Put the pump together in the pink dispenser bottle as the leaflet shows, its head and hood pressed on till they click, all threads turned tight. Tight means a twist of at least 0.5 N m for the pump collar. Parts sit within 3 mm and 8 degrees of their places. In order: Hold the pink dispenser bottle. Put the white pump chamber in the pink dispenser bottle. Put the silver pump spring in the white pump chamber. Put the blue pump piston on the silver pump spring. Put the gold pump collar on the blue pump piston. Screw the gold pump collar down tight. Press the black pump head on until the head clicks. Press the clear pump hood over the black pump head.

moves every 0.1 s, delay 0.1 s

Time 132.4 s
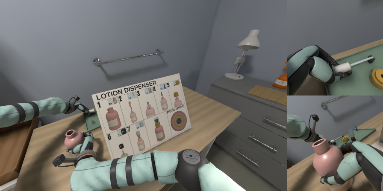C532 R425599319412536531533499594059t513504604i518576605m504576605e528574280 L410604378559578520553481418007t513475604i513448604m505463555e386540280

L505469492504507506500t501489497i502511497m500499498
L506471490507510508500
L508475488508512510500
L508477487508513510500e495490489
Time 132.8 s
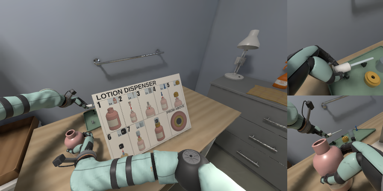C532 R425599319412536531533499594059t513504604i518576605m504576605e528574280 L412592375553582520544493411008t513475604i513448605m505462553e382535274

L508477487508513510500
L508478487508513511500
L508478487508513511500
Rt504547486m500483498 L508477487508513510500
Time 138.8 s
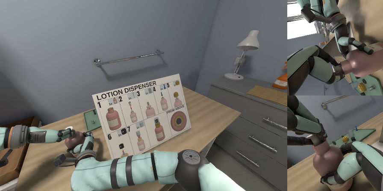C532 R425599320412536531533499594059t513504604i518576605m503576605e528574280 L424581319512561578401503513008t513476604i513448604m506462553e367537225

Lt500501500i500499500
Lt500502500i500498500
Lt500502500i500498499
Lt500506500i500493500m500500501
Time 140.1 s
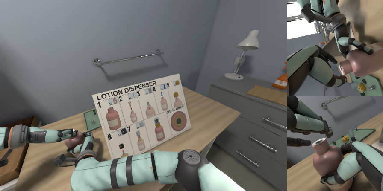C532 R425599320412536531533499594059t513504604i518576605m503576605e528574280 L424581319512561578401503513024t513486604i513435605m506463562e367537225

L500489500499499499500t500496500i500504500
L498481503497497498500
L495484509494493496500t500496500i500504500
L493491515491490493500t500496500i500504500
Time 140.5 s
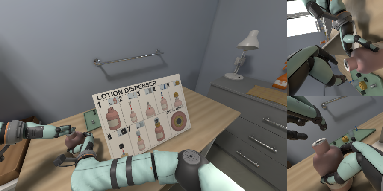C532 R425599320412536531533499594059t513504604i518576605m503576605e528574280 L423576321510565575400507507019t513483604i513439605m506463562e368535226

L492495518489489492500
L491496518489489492500t499500500i500501500
L492497516489488492500t500499500i500502500
L493499514489488493500t500494499i501507499m500500499
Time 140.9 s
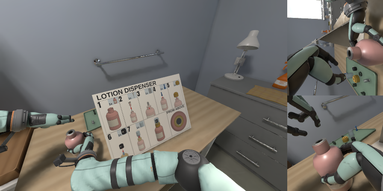C532 R425599320412536531533499594059t513504604i518576605m503576605e528574280 L419576329507576564403519488016t513481604i513441605m506463562e368533233

L493501512489488493500t500500501i500501500m500500501
L494503510489488492500t500495499i500505499m500500499
L495504510489488492500t499502501i499496501m500500501
L495504510490488492500
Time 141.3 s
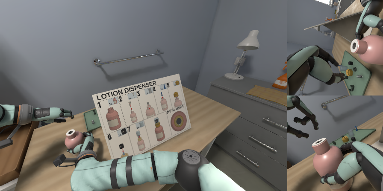C532 R425599320412536531533499594059t513504604i518576605m503576605e528574280 L416578334506586551409526467011t513477604i513445605m506463562e369531238

L496504510489488493500
L496504510489488493500t500501500i500499500
L496505511489488492500
L497505511489488492500
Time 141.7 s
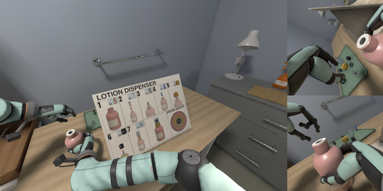C532 R425599319412536531533499594059t513504604i518576605m503576605e528574280 L414581339509593536421529446015t513480605i513442605m506463562e370531244

L498505512489489492500
L499505512489489492500
L501506512489488493500
L502507513489488493500
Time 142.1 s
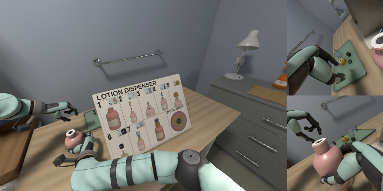C532 R425599319412536531533499594059t513504604i518576605m503576605e528574280 L413585344515597521435526428015t513480604i513442605m506463562e371531251

L502507514489488493500
L503508514489488492500
L504508514490488492500
L505508514490488493500
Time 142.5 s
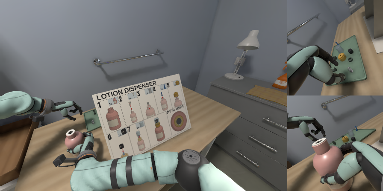C532 R425599319412536531533499594059t513504604i518576605m503576605e528574280 L414589351525597507452519414015t513480604i513442605m506463562e374532259

L505508514489489493500
L505508515489489492500
L505508514490488493500
L506508513490489493500
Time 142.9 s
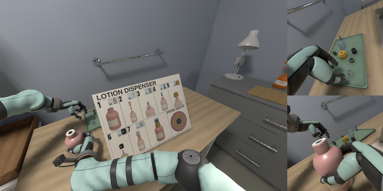C532 R425599319412536531533499594059t513504604i518576605m503576605e528574280 L417593357535593496470507405015t513480604i513442605m506463562e378534268

L505506510492491494500
L503503507495494496500
L502500503498497499500
hold
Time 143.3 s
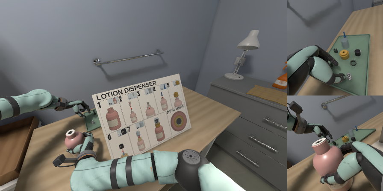C532 R425599319412536531533499594059t513504604i518576605m503576605e528574280 L418596361542590491479500402015t513480604i513442605m506463562e381535273

L501498499500500500500
hold
hold
L507507496e500506503
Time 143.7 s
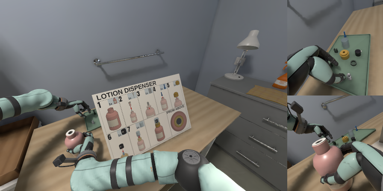C532 R425599319412536531533499594059t513504604i518576605m503576605e528574280 L418596361542590491479500402015t513480604i513442605m506463562e381535273

L512516495e499511505
L511518496e501511505
L508517497
L505516497
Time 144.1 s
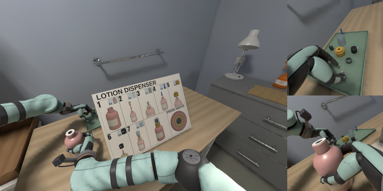C532 R425599319412536531533499594059t513504604i518576605m503576605e528574280 L422604359542590491479500402015t513480604i513442605m506463562e381539274

L502513498
L501507499
hold
hold
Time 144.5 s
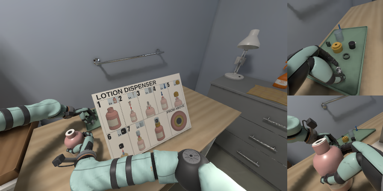C532 R425599319412536531533499594059t513504604i518576605m503576605e528574280 L423608359542590491479500402015t513480604i513442605m506463562e381541275

L501498498t500497500i500503500
Lt500495500i500505500
Lt500495500i500505500
Lt500495500i500506500
Lt500496500i500506500
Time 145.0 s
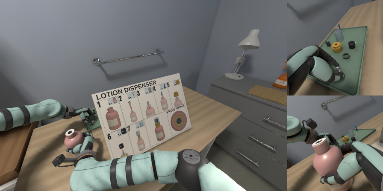C532 R425599319412536531533499594059t513504604i518576605m503576605e528574280 L423608359542590491479500402007t513475604i513447606m506463562e381541274

Lt500496500i500506500
Lt500496500i501506500
Lt500498499i500503499
Lt500496499i501505498m500500498
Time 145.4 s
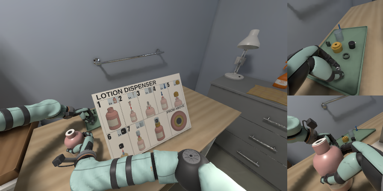C532 R425599319412536531533499594059t513504604i518576605m503576605e528574280 L423608359542590491479500402003t513473605i513451606m506463562e381541274

Lm500500497
Lt500494499i501506499
Lm500500497
hold
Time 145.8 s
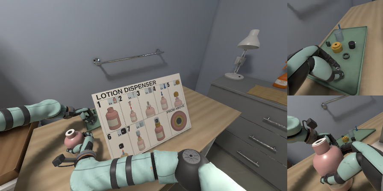C532 R425599319412536531533499594059t513504604i518576605m503576605e528574280 L423608359542590491479500402002t513472605i513452606m506463559e381541274

hold
Li501506498m500500499
L500496499t501494498m500500499
L500487499
L501476499i501506498m500500499
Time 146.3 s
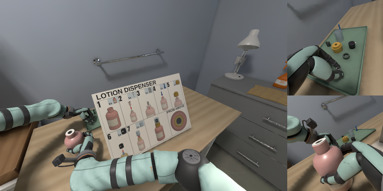C532 R425599319412536531533499594059t513504604i518576605m503576605e528574280 L422607359542590491479500402002t513472605i514452606m506463558e381540274

L501470497m500500499
L499467495500499500500
L494466489500497501500m500500499
L489467481500496502500t501493499i501507498
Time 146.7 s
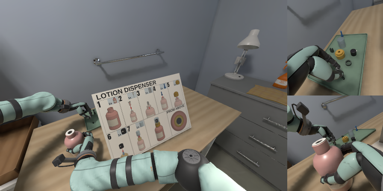C532 R425599319412536531533499594059t513504604i518576605m503576605e528574280 L422594358542590492481500402001t513472604i514452606m506463557e379534269

L483470471500494502500t501493498m500500499
L480472465500492502500t501492498i501508497m500500499
L487471462500490503500m500499498
L497470462499488504500
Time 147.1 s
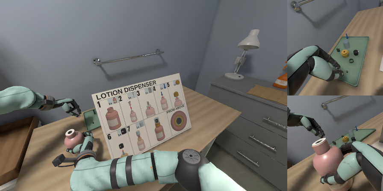C532 R425599319412536531533499594059t513504604i518576605m503576605e528574280 L414582345539592497492500400001t513471605i514452606m506463556e372530251

L509476464499489503500
L517484465500491503500
L521493466
L521500468499499500500
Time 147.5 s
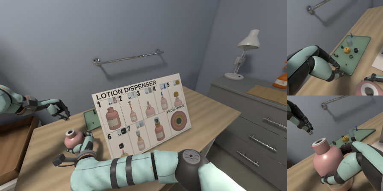C532 R425599319412536531533499594059t513504604i518576605m503576605e528574280 L417574330535594504507501400001t513471605i514453606m506462554e369530238

L517502473
L513501479
L508501487
hold
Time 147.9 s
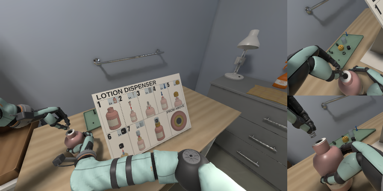C532 R425599319412536531533499594059t513504604i518576605m503576605e528574280 L424575320535594503508500400001t513471605i514453606m506462554e369531233

hold
hold
L502500499500500497500
L502502500500500494500
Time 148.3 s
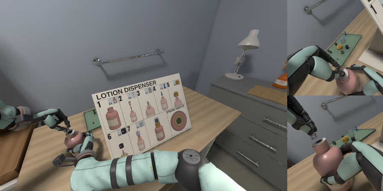C532 R425599319412536531533499594059t513504604i518576605m503576605e528574280 L424575320536593502507500400001t513471605i514453606m506462554e368531233

L501503500501500495500
L501503500501500496500
L501503499
L501503499
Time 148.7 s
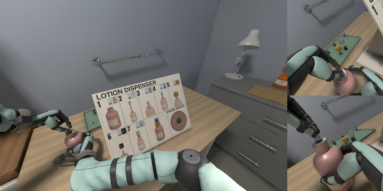C532 R425599319412536531533499594059t513504604i518576605m503576605e528574280 L424577320543590503507500400001t513471605i514453606m506462554e368531232

L501502499
Lt502492498i501507498
hold
hold
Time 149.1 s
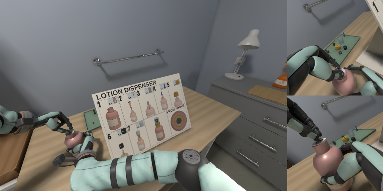C532 R425599319412536531533499594059t513504604i518576605m503576605e528574280 L424578320543590503507500400001t513471605i514452606m506462554e368531232

L501500499
L501503499t501495498i501506498
Lt500498499i500502499
Lt500501500i500499500
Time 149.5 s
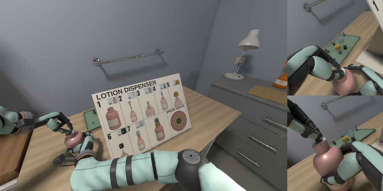C532 R425599319412536531533499594059t513504604i518576605m503576605e528574280 L424580320543590503507500400002t514471605i514452606m506462554e368531232

L501499499t500501500i500498500
Lt500502500i500498500
Lt500502500i500497500
Lt500506500i499493500m500500501
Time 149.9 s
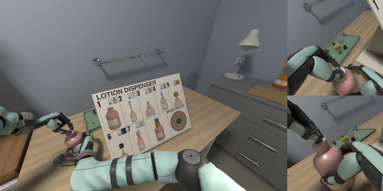C532 R425599319412536531533499594059t513504604i518576605m503576605e528574280 L424580320543590503507500400004t514473605i514450606m506462554e368531232

Lt499510500i499488500m500502503
Lt499511500i499488499m500501503
Lt499507500i500495500m500502504
Lt499500500i500501500m500500505
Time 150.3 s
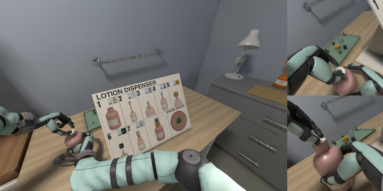C532 R425599319412536531533499594059t513504604i518576605m503576605e528574280 L424580320543590503507500400018t513482605i513439605m506464557e368531232

Lt500497500
Lm499499503
hold
hold
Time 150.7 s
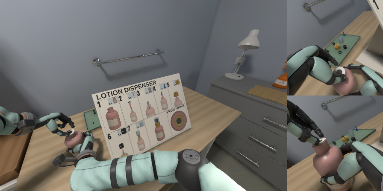C532 R425599319412536531533499594059t513504604i518576605m503576605e528574280 L424580320543590503507500400015t513480605i513441606m505463562e368531232

L500490503500499499500t500498500i500502500m500500501
L499483511500497499500t500494499i500507499m500500499
L496486526501494498500t500499500i500502500m500500501
L493492539502492497500t500499500
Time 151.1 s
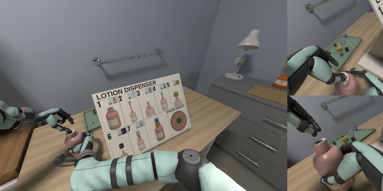C532 R425599319412536531533499594059t513504604i518576605m503576605e528574280 L423575327544589505512500401010t513477604i513445605m505463561e369530237

L491498545502492496500
L490502547502493497500
L491503548502494498500
L491503548502494498500e513499540
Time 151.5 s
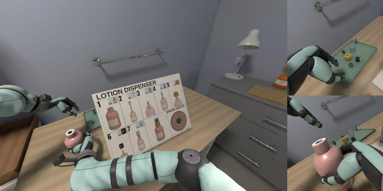C532 R425599319412536531533499594059t513504604i518576605m503576605e528574280 L419576348548587511522500402012t513478604i513443606m505464563e372530252

L491503547502494498500
L492503547502493499500
L497507548502493498500
L504507548502493498500
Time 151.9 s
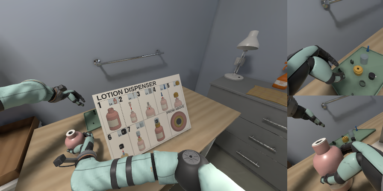C532 R425599320412536531533499594059t513504604i518576605m503576605e528574280 L417579370550585516530500405012t513478604i513443606m505463563e380532269

L513509545502492498500
L522511541502492498500e532508540
L530512535503492498500
L536512530503493498500
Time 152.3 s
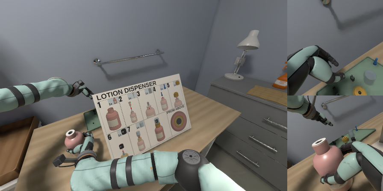C532 R425599319412536531533499594059t513504604i518576605m503576605e528574280 L426584388552583523540500409012t513478604i513443606m505463563e392535285

L541512525502493498500
L543513521502493498500
L543512519502494498500
L540512517502494498500
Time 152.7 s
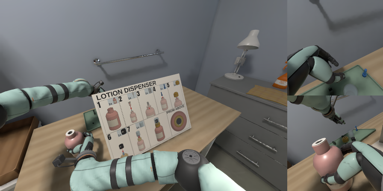C532 R425599319412536531533499594059t513504604i518576605m503576605e528574280 L443590398552580529549500413012t513478604i513443606m505463563e407539296

L532509513502495498500
L523506509501496499500
L513502504e518505507
hold
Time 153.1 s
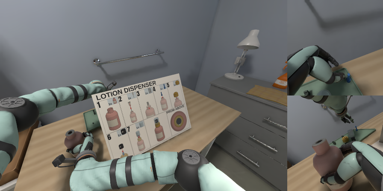C532 R425599319412536531533499594059t513504604i518576605m503576605e527574280 L453594403552579532553499415012t513478604i513443606m505463563e417541301

hold
hold
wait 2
L501499497
hold
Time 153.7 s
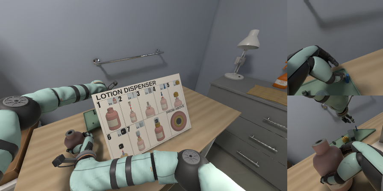C532 R425599319412536531533499594059t513504604i518576605m503576605e528574280 L454594403552579533553500415012t513478604i513443606m505463563e418541301

L501498497
hold
hold
L508505502
L514512506
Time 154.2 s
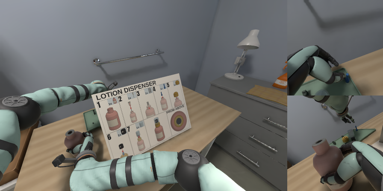C532 R425599319412536531533499594059t513504604i518576605m503576605e528574280 L454594403552579533553500415012t513478604i513443606m505463563e419542301

L513516506
L509516504
L505515500
L502513498
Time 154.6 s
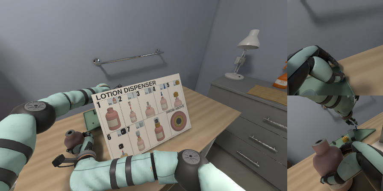C532 R425599319412536531533499594059t513504604i518576605m503576605e527574280 L459602406552579532553499415012t513478604i513443606m505463563e425549303

L501507498
hold
hold
Lt500498500i500504500
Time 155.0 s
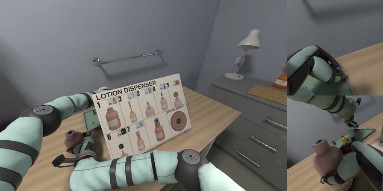C532 R425599319412536531533499594059t513504604i518576605m503576605e527574280 L459605407552579533553500415012t513478604i513443606m505463563e426551304

Lt500496500i500506500
Lt500496500
Lt500496500i501506500
Lt500496500i501506500
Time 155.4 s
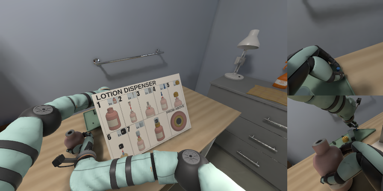C532 R425599319412536531533499594059t513504604i518576605m503576605e527574280 L459605407552579533553500415005t513474604i513449606m505463563e426551304

Lt500496500i501506500
Lt499496500i500506499
Lt499496500i500505499
Lt500498499i500503499
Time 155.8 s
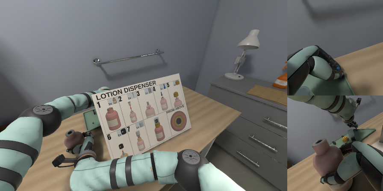C532 R425599319412536531533499594059t513504604i518576605m503576605e527574280 L459605407552579533553500415000t513471605i514455606m505463563e426551304

Lt501495498i501505498m500500498
Lm500500497
Lt501494498i501506498
Lt500497500m500500497
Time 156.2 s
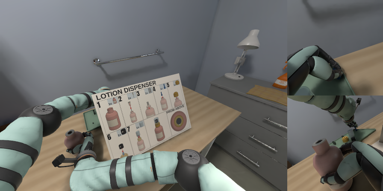C532 R425599319412536531533499594059t513504604i518576605m503576605e527574280 L459605407552579533553500415000t513468603i514458604m505463560e426551304

Lt500498500m500500497
Lt500499501i500500501m500500503
Ri499467494m502483498 Lt500497501
Lt500496500
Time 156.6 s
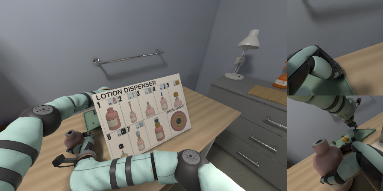C532 R425599319412536531533499594059t513504604i518576605m504576605e527574280 L459605407552579533553500415000t513468605i514457605m505464561e426551304

L501498496t500497500
Lt500494498i501506498m500500499
Lt500492497i501509497m500500497
hold
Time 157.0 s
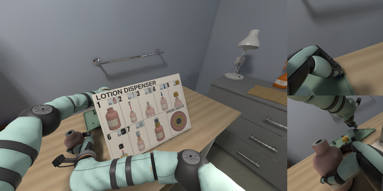C532 R425599319412536531533499594059t513504604i518576605m504576605e527574280 L459605406552579533553500415000t513466605i514457605m505463561e426550304

Lm500500497
Lm500500497
hold
L503498498m500500497
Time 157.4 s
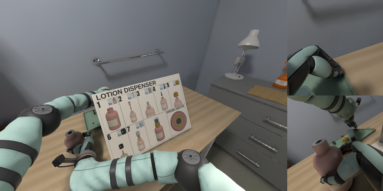C532 R425599319412536531533499594059t513504604i518576605m504576605e527574280 L459605406552579533553500415000t512466605i514458605m505463558e426550304

L504498499
L504498499m500500498
L503498498t501494498i501505498
Lt501501499i500497500m500500502
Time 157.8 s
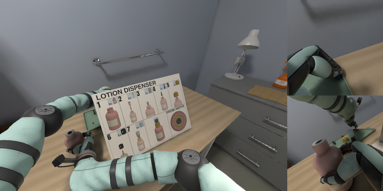C532 R425599319412536531533499594059t513504604i518576605m504576605e527574280 L460605407552579533553500415000t512466605i514459605m505463555e427551304

Lt501509500i499488501m500500505
Lt501511500i498482502m500500505
Lt500509500i498487500m500500505
Li499493499
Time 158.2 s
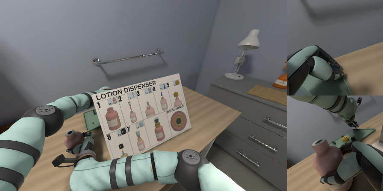C532 R425599319412536531533499594059t513504604i518576605m504576605e527574280 L460605407552579533553500415009t513476605i513445606m505463561e427551304

Li500498499
hold
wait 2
L500498496
L499498495
